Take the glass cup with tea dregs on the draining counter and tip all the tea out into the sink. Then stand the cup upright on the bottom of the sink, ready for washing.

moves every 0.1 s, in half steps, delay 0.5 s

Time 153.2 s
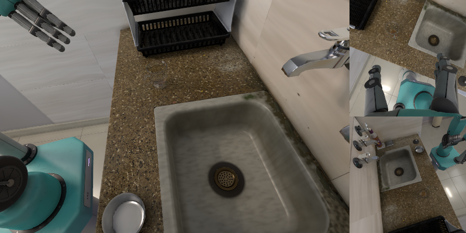C553 R432542343550584519553487416106t500436622i519562623m500562623r481562623

hold
R506508505502498498500t500503500i500496500m500496500r500496500
R513520511504496496500t500505500i500495500m500495500r500495500
R524534521507492493500
R535550530509486491500t500504500i500497500m500497500r500497500
R543562536513482489500t500507502i500497501m500497501r500497501
R546570541517480490500t500500499i500499500m500499500r500499500
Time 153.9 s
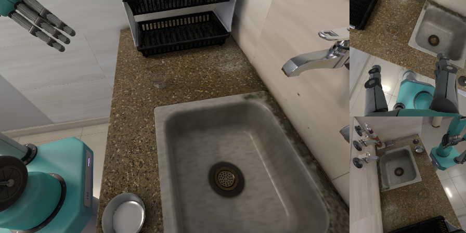C553 R432543343551584520553487416106t500437622i519561623m500561623r481561623

R548574543517480490500t500502500i500499500m500499500r500499500
R550574543517480492500t500509502i500495501m500495501r500495501
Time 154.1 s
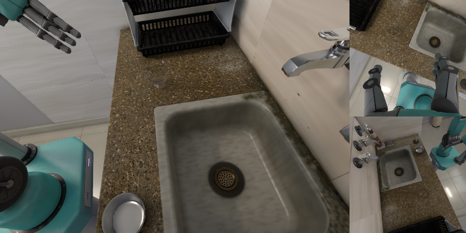C553 R435546346552582523555488418102t500441622i519558624m500558624r481558624

R550574543519478492500t500501500i500500499m500500499r500500499
R548574543519480494500t500498499
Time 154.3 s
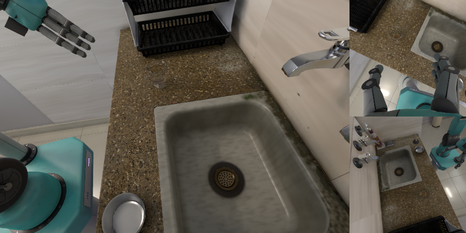C553 R439553350554579530560489421099t500443623i519556624m500556624r481556624

R548574545517482496500t500495498i500503499m500503499r500503499
R548570545515484495500
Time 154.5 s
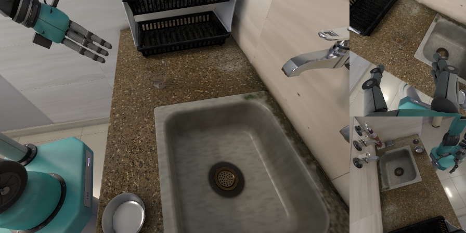C553 R444561355554575539565491425097t500444622i519555624m500555624r481555624

R544566543512488497500
R536560540508492499500
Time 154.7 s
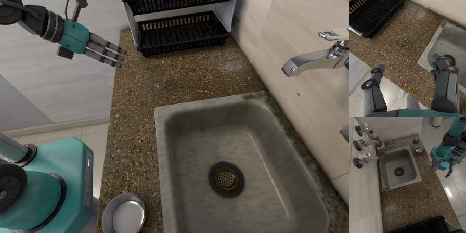C553 R450569360553570548571494430091t500448624i519553624m500553624r481553624

R527548531504494498500
R518532520
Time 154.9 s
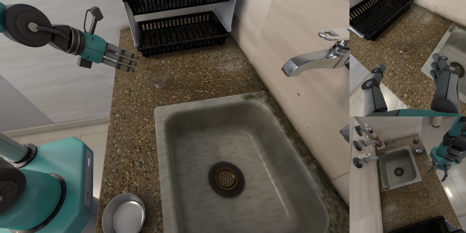C553 R455577365550566555576497434096t500445622i519555623m500555623r481555623

R509516511
R505508507
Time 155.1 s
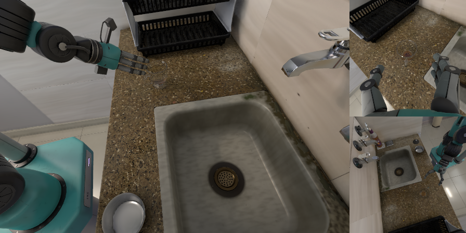C553 R460584370548563561579499438098t500443622i519556623m500556623r481556623

hold
hold
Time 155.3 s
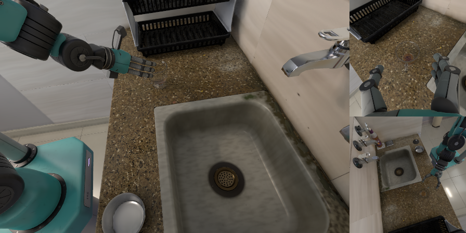C553 R463590373547562563580500440099t500443622i519556623m500556623r481556623

R500502502
R507514509t500499500i500501500m500501500r500501500
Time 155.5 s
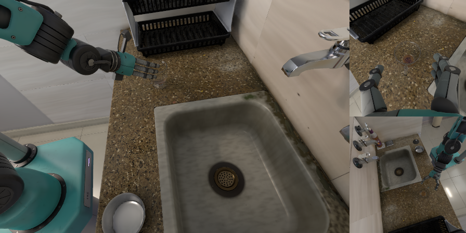C553 R464592375547562563580500440099t500443622i519556623m500556623r481556623

R514528520
R521540528
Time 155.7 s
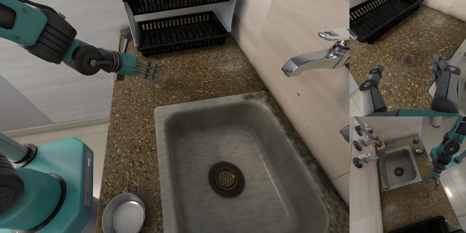C553 R464592375547562563580500440099t500443622i519556623m500556623r481556623

R527548535t500502500i500498500m500498500r500498500
R529550535t500505501
R525546531t500502500i500499500m500499500r500499500
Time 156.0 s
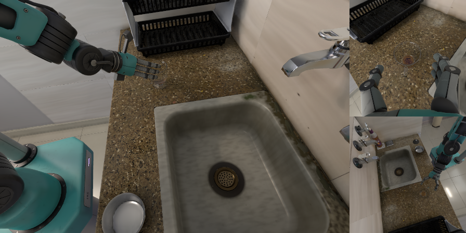C553 R465592376547562563580500440099t500443622i519556623m500556623r481556623

R519536526t500504500i500496500m500496500r500496500
R514528520i500495500m500495500r500495500
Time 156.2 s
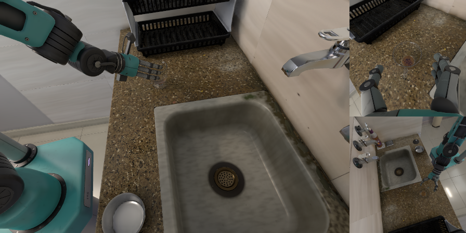C553 R466596378547562563580500440101t500442622i519557623m500557623r481557623

R507516511t500503500
Rt500502501m500499501r500499501
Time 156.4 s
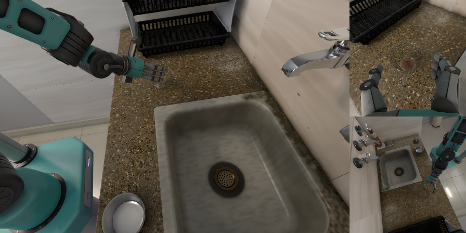C553 R470602382547562563580500440099t500443622i519556623m500556623r481556623

Rt500509502i500495501m500495501r500495501
Rt500501500i500498500m500498500r500498500
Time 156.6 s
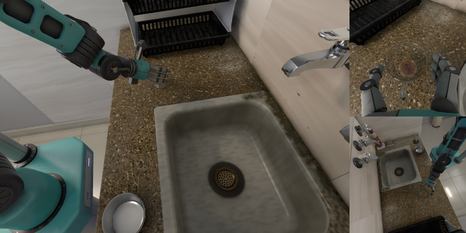C553 R472607385547562563580500440096t500445622i519555623m500555623r481555623

Rt500502499i500495500m500497499r500497499
Rt500501498m500497499r500497499
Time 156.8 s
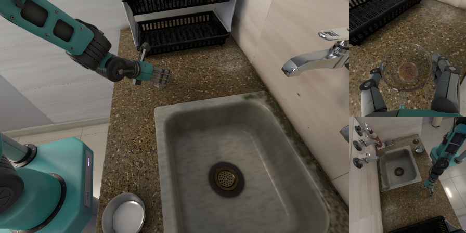C553 R473609387547562563580500440090t500447622i519551623m500551623r481551623

Rt500502499i500496500m500496500r500496500
Rt500503500i500495500m500495500r500495500
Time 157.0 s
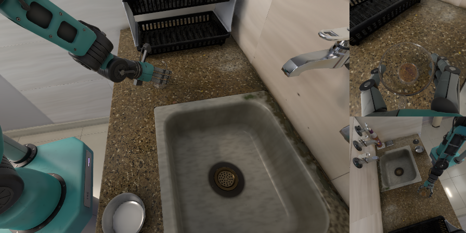C553 R474609387547562563580500440089t500448622i519550623m500551624r481551624

Rt500504500m500495500r500495500
Rt500504500i500495500m500495500r500495500
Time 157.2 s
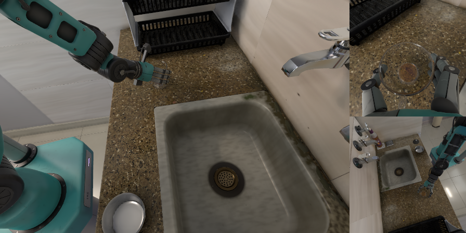C553 R474609387547562563580500440081t500451622i519546623m500547623r481547623

Rt500504500i500495500m500495500r500495500
Rt500499500i500500499m500495500r500495500
Ri500501500m500501500r500495500
Rt500508500i500497500m500498500r500498500
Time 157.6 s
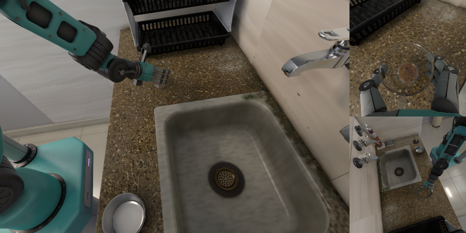C553 R473609387547562563580500440075t500453622i519542623m500543623r481543623

Rt500516500i500493500m500495500r500496500
Rt500522499i500490500m500490500r500493500
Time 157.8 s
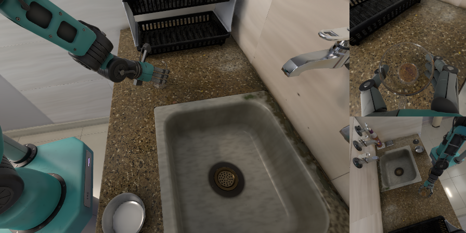C553 R474609387547562563580500440072t500454622i519541623m500541623r481540623

Rt500519499r500491500
Rt500520499i500488500m500488500r500489500
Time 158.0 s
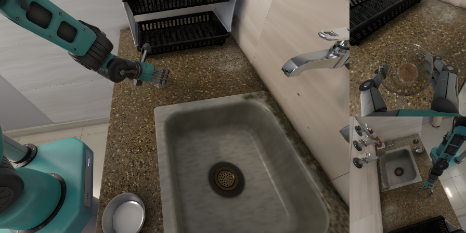C553 R474609387547562563580500440073t500452622i519541623m500540623r481539623

hold
hold
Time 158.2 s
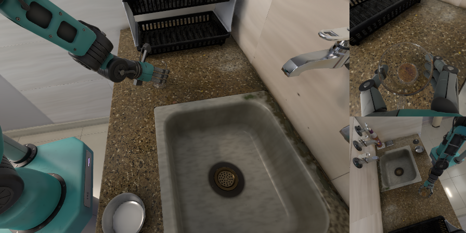C553 R473609387547562563580500440071t500455622i519540623m500540623r481539623

R498480498
R497462494
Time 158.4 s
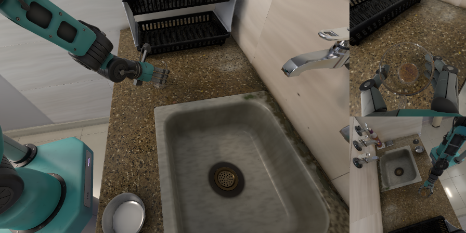C553 R473609387547562563580500440070t500456622i519540623m500540623r481539623

R509448475500504498500
R527446454500508496500
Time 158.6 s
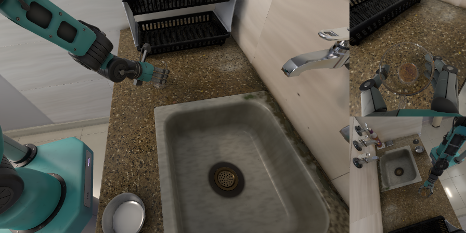C553 R473609387547562563580500440069t500456622i519540623m500540623r481539623

R547464434500512496500
R562488424498516496500
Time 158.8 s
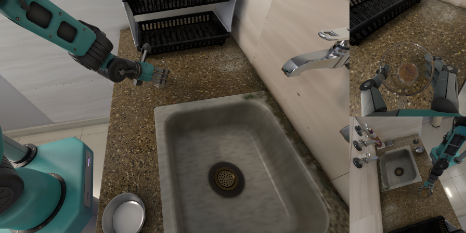C553 R473608387547562563580500440069t500456622i519540623m500540623r481539623

R570496421498520496500
R571498419499520494500
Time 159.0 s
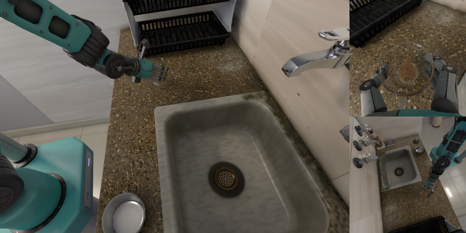C553 R474603385548562562580499439069t500456622i519540623m500540623r481539623

R571500417497520494500
R568502420496518496500
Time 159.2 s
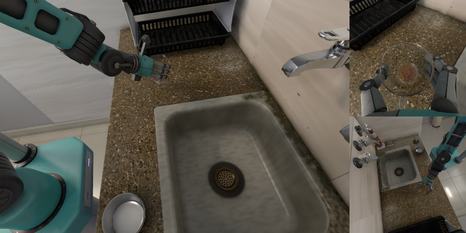C553 R479598378552561560577498436069t500456622i519540623m500540623r481539623

R570502421497518494500
R571504419497518494500
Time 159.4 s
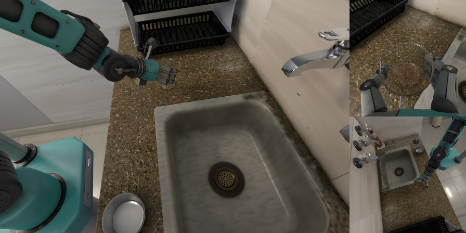C553 R487598369557560556572496431069t500456622i519540623m500540623r481539623

R568512420495518493500
R566518420493516491500
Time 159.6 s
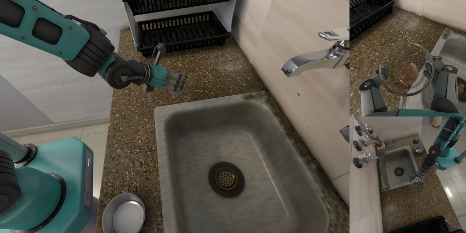C553 R495598360562559551566494425069t500456622i519540623m500540623r481539623

R566526422491512489500
R566534422491512489500
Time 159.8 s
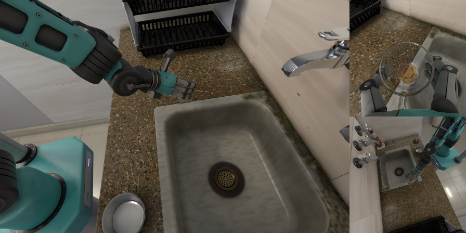C553 R503598351567558546561492421069t500456622i519540623m500540623r481539623

R562544424489510489500
R560548426487508487500
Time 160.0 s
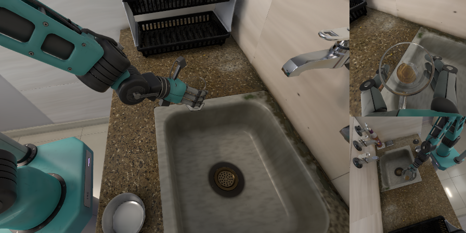C553 R510599342571558540555489418069t500456622i519540623m500540623r481539623

R560550428485506486500
R557552429485506488500
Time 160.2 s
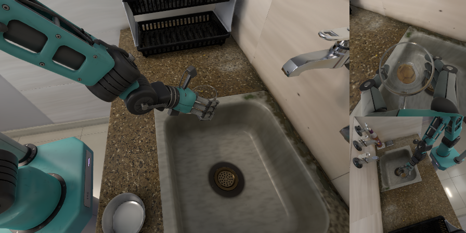C553 R518602334575556535551484416069t500456622i519540623m500540623r481539623

R553550433485506488500
R551546437485506490500
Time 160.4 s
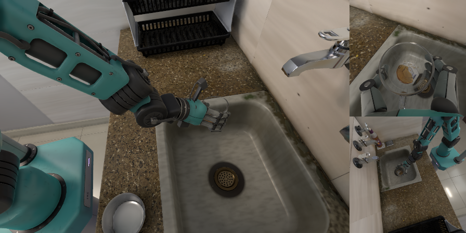C553 R525607325579554530547479414069t500456622i519540623m500540623r481539623

R539536452489504493500
R527526467492502495500
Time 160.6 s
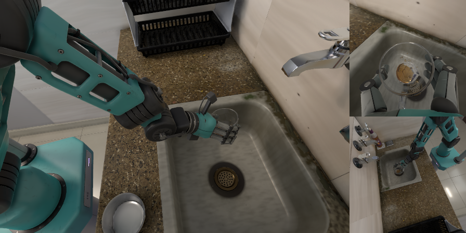C553 R532612317582551525544472415069t500456622i519540623m500540623r481539623

R514512483496502498500
R503502494
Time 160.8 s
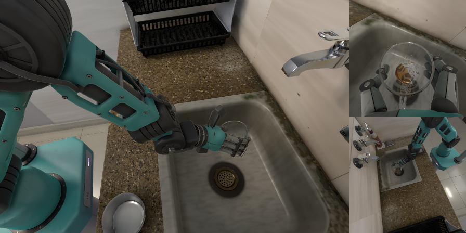C553 R538618309585549520541465415069t500456622i519540623m500540623r481539623

hold
hold
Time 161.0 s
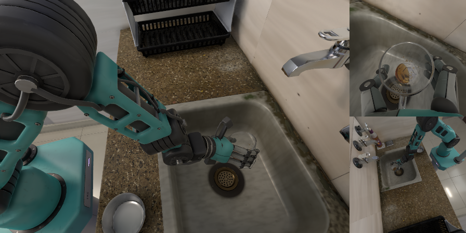C553 R542622304586548517538460416069t500456622i519540623m500540623r481539623

hold
hold
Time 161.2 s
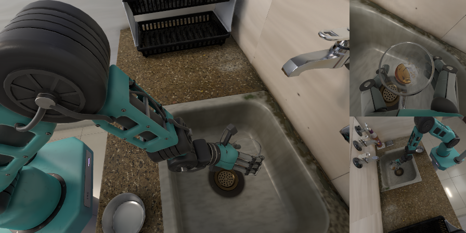C553 R544624301587547515537459417069t500456622i519540623m500540623r481539623

hold
hold
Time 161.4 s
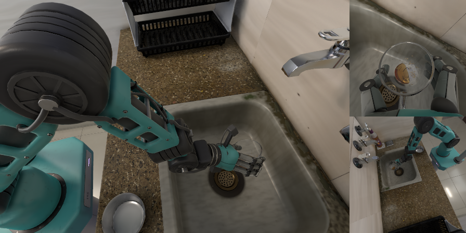C553 R544624301587547515537459417069t500456622i519540623m500540623r481539623

R500500500484492496500
R500500500469482493500
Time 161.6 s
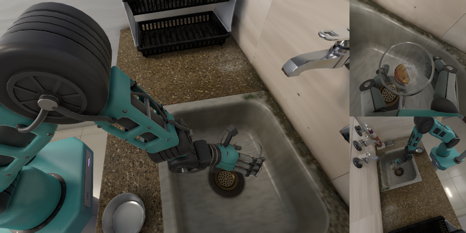C553 R544624301587547515537459417069t500456622i519540623m500540623r481539623

R500498500455474491500
R500498500445470490500
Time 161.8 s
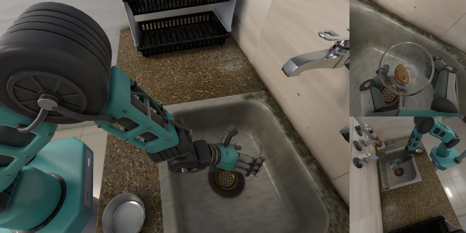C553 R544624301587547515537459417069t500456622i519540623m500540623r481539623

R500498500439468490500
R500500500435466489500
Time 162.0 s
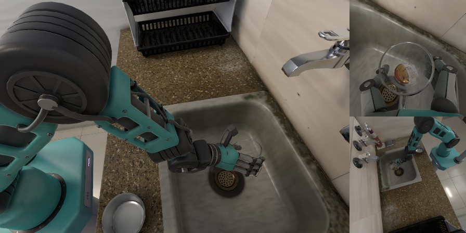C553 R544624301587547515538455420069t500456622i519540623m500540623r481539623

R500500500437466490500
R500500500441466490500
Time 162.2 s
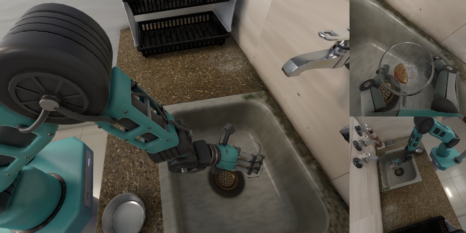C553 R544624301587547516544441432069t500456622i519540623m500540623r481539623

R500498500445468490500
R500498500447472491500
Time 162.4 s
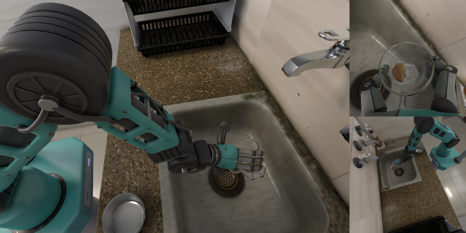C553 R544624301587547515548426453069t500456622i519540623m500540623r481538623

R500498500449474491500
R500500500451474491500
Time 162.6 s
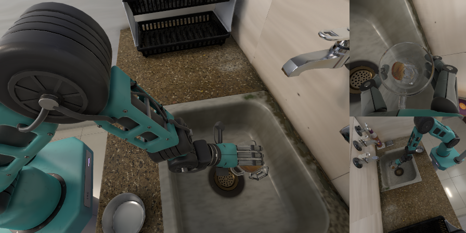C553 R544624301587547515549416479069t500456622i519540623m500540623r481538623

R500500500453474491500
R498500500451472491500
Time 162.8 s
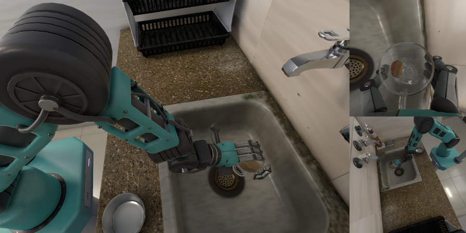C553 R544624301587547516547412503069t500456622i519540623m500540623r481538623

R498498500449472491500
R500498500447472491500
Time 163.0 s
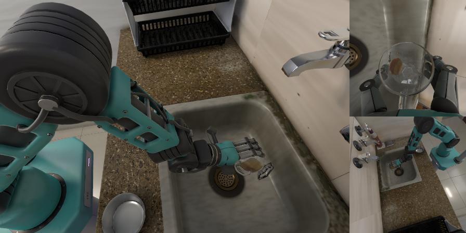C553 R544624301587547515543413525069t500456622i519540623m500540623r481538623

R500498500447472491500
R500500500447472491500
